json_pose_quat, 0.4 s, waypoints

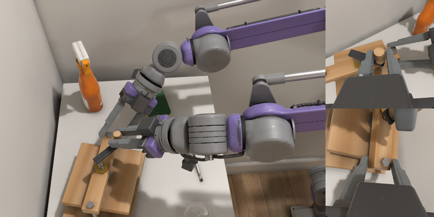R 815 -38 92, 60 47 -65, 78 -18 59, 40. L 793 15 169, 73 -38 -57, -46 -89 0, 21. Camera 722 437 842, -4 -59 -81, -100 7 0
{"right": {"position": [0.815, -0.038, 0.092], "rotation": [0.048, 0.646, 0.637, 0.418], "gripper": 0.040}, "left": {"position": [0.793, 0.015, 0.169], "rotation": [0.109, 0.862, -0.207, 0.450], "gripper": 0.021}}

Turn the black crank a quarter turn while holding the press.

{"right": {"position": [0.815, -0.038, 0.091], "rotation": [0.047, 0.647, 0.638, 0.416], "gripper": 0.030}, "left": {"position": [0.783, 0.051, 0.168], "rotation": [0.154, 0.837, -0.294, 0.435], "gripper": 0.018}}
